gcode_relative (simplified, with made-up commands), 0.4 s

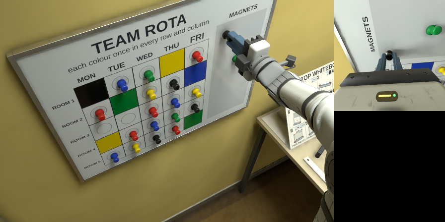R 677 -10 1346, 94 33 -1, -1 0 -100, 19. Camera 19 246 1880, 63 -5 -78, -13 -99 -4

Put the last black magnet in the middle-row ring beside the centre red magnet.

G91 G1 X-28.6 Y-4.5 Z-2.0 A0.0 B0.0 C0.0 S0.0
